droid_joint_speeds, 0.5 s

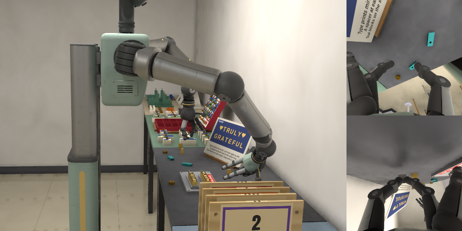R joints 80 29 -126 75 -12 34 -34, 560 -46 45, -8 73 -68, -100 -10 2, 2, tips 0 -13 145, 23 100 132, 0 7 147, -23 99 133. L joints 105 60 -128 133 -68 -14 -150, 362 298 127, 3 4 -100, -62 -79 -5, 44, tips 0 32 145, 23 -103 129, 0 -30 147, -23 -102 129. Torso joints 810. Base. Camera 52 -1687 611, 11 98 -19, 99 -11 2

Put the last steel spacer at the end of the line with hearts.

[-0.06, -0.04, 0.00, -0.08, 0.02, 0.02, -0.02, 1.00, 0.000, 0.000, 0.000, 0.000, 0.000, 0.000, 0.000, 0.000, 0.000, 0.000, 0.000, 0.000, 0.00, 0.00, 0.00, 0.00, 0.00, 0.00, 0.00, 0.64, 0.000, 0.000, 0.000, 0.000, 0.000, 0.000, 0.000, 0.000, 0.000, 0.000, 0.000, 0.000, 0.000, 0.000, 0.000, 0.000]
